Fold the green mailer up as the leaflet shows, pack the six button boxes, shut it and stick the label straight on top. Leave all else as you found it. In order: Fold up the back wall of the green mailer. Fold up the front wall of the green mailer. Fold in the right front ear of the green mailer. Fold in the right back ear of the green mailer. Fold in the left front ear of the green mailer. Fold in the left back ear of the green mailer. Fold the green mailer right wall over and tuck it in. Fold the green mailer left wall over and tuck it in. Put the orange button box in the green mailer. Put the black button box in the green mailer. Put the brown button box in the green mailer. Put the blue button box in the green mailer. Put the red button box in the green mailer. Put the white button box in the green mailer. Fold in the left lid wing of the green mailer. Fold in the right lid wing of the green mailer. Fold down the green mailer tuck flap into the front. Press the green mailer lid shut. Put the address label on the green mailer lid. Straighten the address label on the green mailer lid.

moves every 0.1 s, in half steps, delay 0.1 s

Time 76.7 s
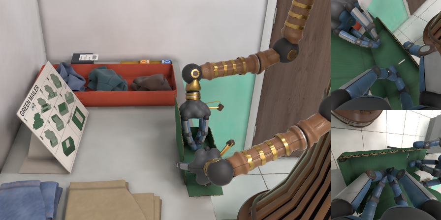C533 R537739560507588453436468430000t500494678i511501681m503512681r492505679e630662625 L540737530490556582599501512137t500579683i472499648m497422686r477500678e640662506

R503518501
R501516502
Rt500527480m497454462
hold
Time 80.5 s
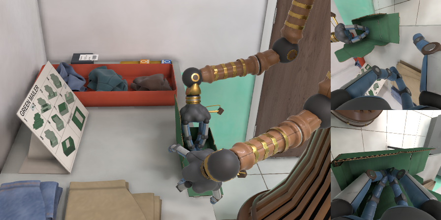C533 R537742560507588453436468430000t500495678i511501681m503512681r493505679e630662625 L528711485480571568565561455190t500607679i472499649m500398679r470500679e625658501

Lt500427510i527498525m499543512r499498508
Lt500400494i543497532m499555510r499497508
Lt500401471i545497526m499557502r499497506
Lt500431467i534498516m500535499r498498503
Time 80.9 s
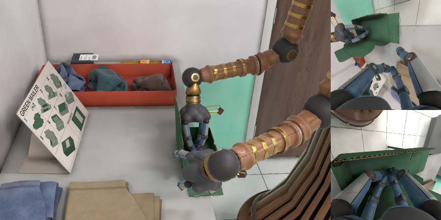C533 R537742560507588453436468430000t500495678i511501681m503512681r493505679e630662625 L528711485480571568565561455087t500538690i496497673m499431691r467498687e625658501

Lt500466478i513500506m500516499r501499501
Lt500492494i501501500m500505499r503500499
Lt500505504i491502490m500510491r510501490
Lt500514510i499504471m501509470r506502470
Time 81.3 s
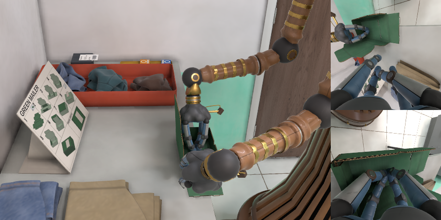C533 R537742560507588453436468430000t500495678i511501681m503512681r493505679e630662625 L528711485480571568565561455000t500473661i526495688m499463691r467497690e625658501

Lt500519513i510504453m501501450r501503452
Lt500517511i516503459m501496454r489503454
Lt500514510m500503465r487501472
Lt500511506i508501493m500497486
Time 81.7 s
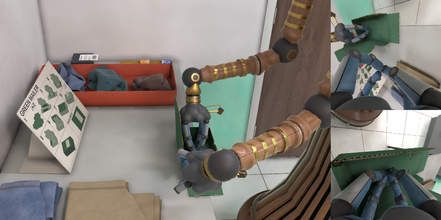C533 R537742560507588453436468430000t500495678i511501681m503512681r493505679e630662625 L528711485480571568565561455000t500489672i525499644m500470647r476500644e625658501

Li505501496m500496494r495500497
Li503500496
L497506507497508509500
L494520516491524523500
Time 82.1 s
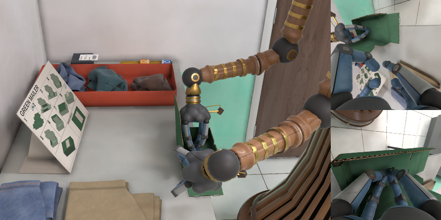C533 R537742560507588453436468430000t500495678i511501681m503512681r493505679e630662625 L528711485480571568565561455013t500500678i534500634m500466633r466500633e625658501

L492530521487534532500
L491532523487536535500
L490534525485536536500
L490534528485536536500
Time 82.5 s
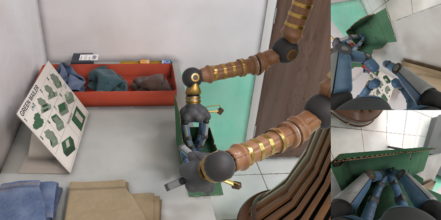C533 R537742560507588453436468430000t500495678i511501681m503512681r493505679e630662625 L526717489480572566538568437015t500500678i534500632m500466632r466500632e626659501

L491534527487536535500
L491536527486536533500
L492536531484536534500
L492538539484536534500
